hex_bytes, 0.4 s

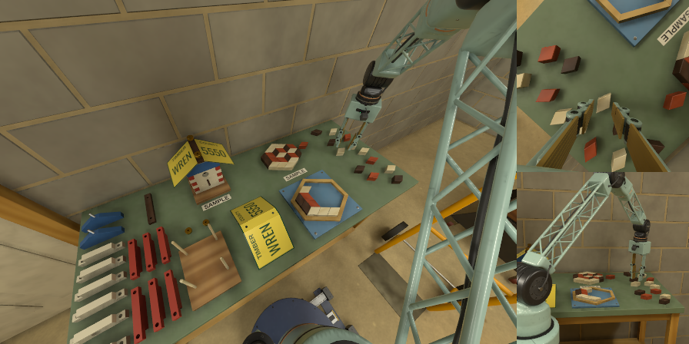R 455 603 694, 0 100 -2, -91 0 42, 46. Base. Camera 671, 0 77 64, 100 0 0

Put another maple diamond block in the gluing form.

7C480382280980B7C7BC9800800800
